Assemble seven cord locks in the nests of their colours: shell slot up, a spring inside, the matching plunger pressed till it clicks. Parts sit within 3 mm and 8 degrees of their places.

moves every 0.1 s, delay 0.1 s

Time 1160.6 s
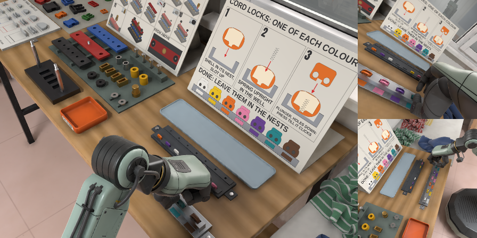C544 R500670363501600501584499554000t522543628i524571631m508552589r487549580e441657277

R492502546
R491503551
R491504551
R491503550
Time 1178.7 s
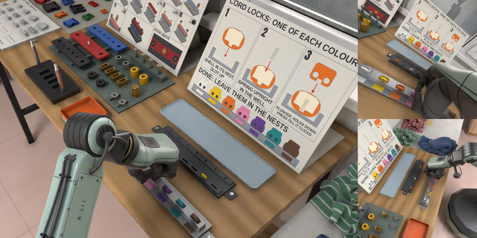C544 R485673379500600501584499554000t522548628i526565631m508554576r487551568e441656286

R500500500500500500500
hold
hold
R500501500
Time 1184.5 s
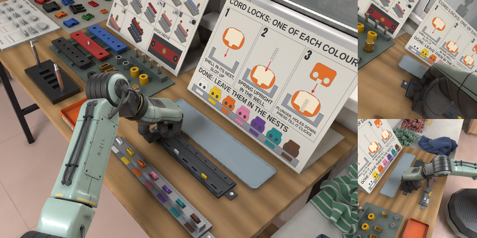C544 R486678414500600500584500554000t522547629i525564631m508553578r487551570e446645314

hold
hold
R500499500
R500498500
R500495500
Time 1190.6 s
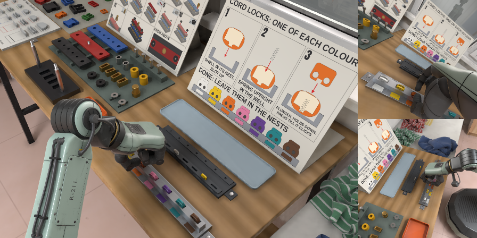C544 R477672388500600500584500554000t522543629i527570631m508553580r487550571e440654292

Ri498500500m500501505r500499505
Rm500501504
Ri499500500r500500502
hold
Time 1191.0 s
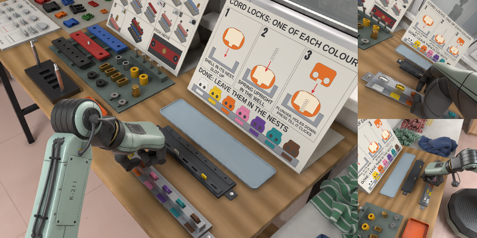C544 R477672388500600500584500554000t522542629i525570631m508553589r487549579e440654292

hold
R503496500
R508491499
R523493496
R539500493
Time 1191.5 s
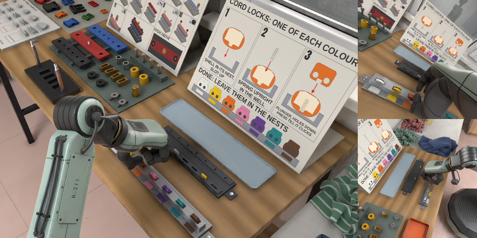C544 R480670388500600500584500554000t522542629i524570631m508553589r487549580e441654293

R548504491
R551505491
R550505491
R546504492
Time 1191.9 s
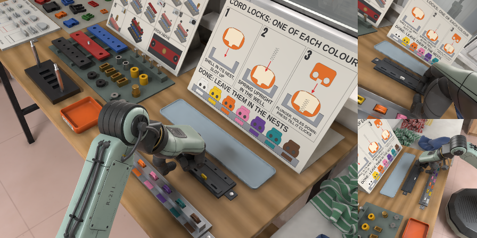C544 R501672384499600500584501554000t522542629i524570631m508553589r487549580e447653293

R534506494
R521508496500500499500
R509507498
hold
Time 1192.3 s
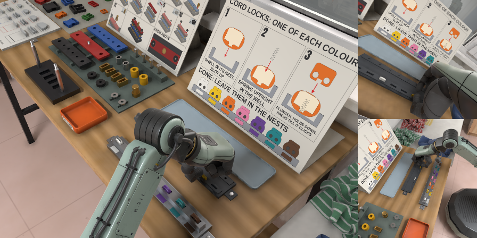C544 R514675382499600500584501554000t522542629i524570631m508553589r487549580e452653294

hold
hold
R500506500
R500511500
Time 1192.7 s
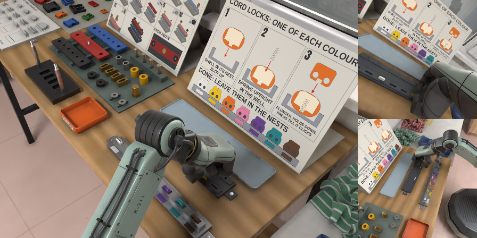C544 R514675382500600500584500554000t522542629i524570631m508553589r487549580e452653293

R500508500
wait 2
Rt500502500i500498500
Rt500505500i500495500
hold
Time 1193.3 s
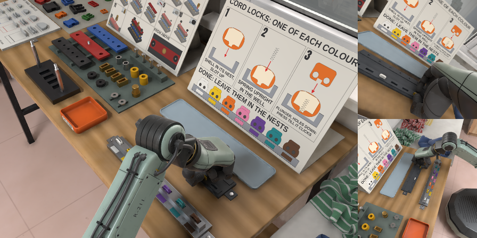C544 R514678382500600500584500554000t522543629i524570631m508553589r487549580e451653292

Rt500504500i501495500
Rt500504500i501496500
Rt500501499i500498499
Rt500502497i500497497m500499498r500500498
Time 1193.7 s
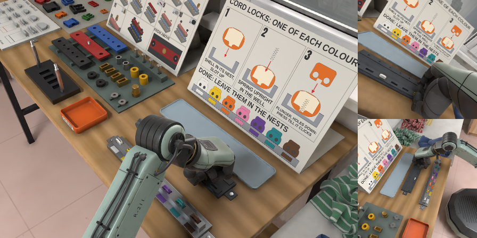C544 R514678382500600500584500554000t522547629i525565632m508553589r487549580e451653292

Rm500500496r500500497
Rt501505498i501495498m500500496r500500496
Rm500500496r500500497
Rt501506498i501494497m500500496r500501497
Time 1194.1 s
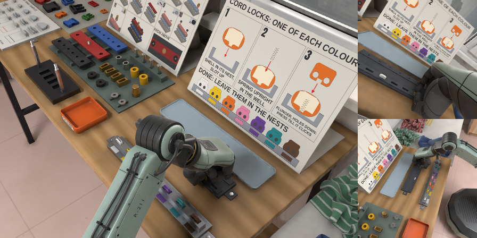C544 R514678382500600500584500554000t522547628i525565631m508553586r487549577e451653292

Rr500501497
hold
Rt501508497i501493496m500500498r500501497
hold
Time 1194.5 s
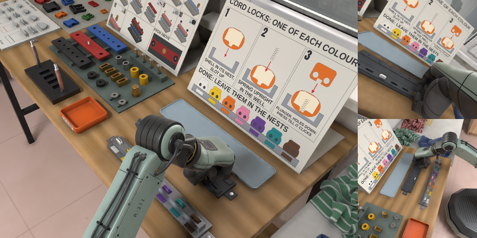C544 R514678382500600500584500554000t522547628i525565631m508553582r487550573e451653292

Rt502509496i502491495m500500497r500501498
hold
Rt502510495i502490494m500501497r500501498
hold
